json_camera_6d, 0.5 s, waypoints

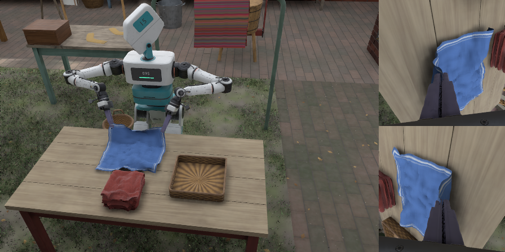R -487 4 2036, 30 95 3, 14 -7 99, 2. L -163 28 1992, -41 91 12, -13 7 -99, 2. Base. Camera 2106, -3 -80 -60
{"right": {"position": [-0.487, 0.004, 2.036], "rotation": [-0.943, 0.293, 0.157, 0.142, -0.072, 0.987], "gripper": 0.002}, "left": {"position": [-0.163, 0.028, 1.992], "rotation": [0.903, 0.419, -0.092, -0.133, 0.070, -0.989], "gripper": 0.002}, "base": [0.000, 0.000, 0.000]}

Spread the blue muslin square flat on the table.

{"right": {"position": [-0.479, 0.015, 2.097], "rotation": [-0.924, 0.333, 0.190, 0.141, -0.167, 0.976], "gripper": 0.000}, "left": {"position": [-0.157, 0.038, 2.053], "rotation": [0.890, 0.454, -0.052, -0.142, 0.167, -0.976], "gripper": 0.000}, "base": [0.000, 0.000, 0.000]}
